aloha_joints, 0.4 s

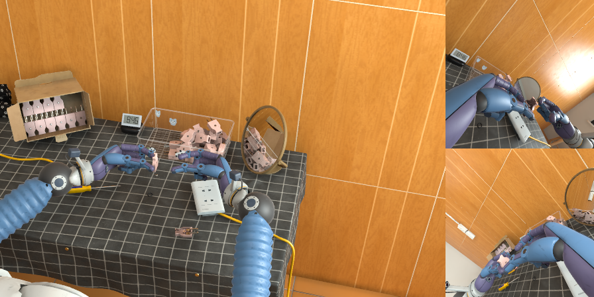R joints 26 30 -5 98 103 -49 28, 770 -247 778, 0 100 0, 100 0 0, 22, tips 16 14 144, 15 67 142, 6 36 80, -9 31 70. L joints 38 12 -38 97 58 -24 62, 771 -167 758, 0 -100 0, -100 0 1, 10, tips 16 -25 144, 15 -65 142, 6 -35 75, -9 -35 60. Torso joints 218. Camera -521 -616 1936, 76 15 -64, 22 -97 3
[0.655, 0.213, -0.655, 1.687, 1.006, -0.414, 1.086, 0.09, 0.016, -0.025, 0.144, 0.015, -0.065, 0.142, 0.006, -0.035, 0.075, -0.009, -0.035, 0.060, 0.461, 0.521, -0.080, 1.703, 1.790, -0.848, 0.488, 0.19, 0.016, 0.014, 0.144, 0.015, 0.067, 0.142, 0.006, 0.036, 0.080, -0.009, 0.031, 0.070, 0.218]

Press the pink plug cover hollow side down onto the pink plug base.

[0.655, 0.214, -0.656, 1.685, 1.009, -0.412, 1.083, 0.00, 0.015, -0.030, 0.144, 0.015, -0.059, 0.141, 0.007, -0.035, 0.072, -0.009, -0.034, 0.061, 0.466, 0.512, -0.097, 1.710, 1.770, -0.832, 0.501, 0.17, 0.015, 0.016, 0.144, 0.015, 0.067, 0.142, 0.006, 0.035, 0.080, -0.009, 0.031, 0.071, 0.218]
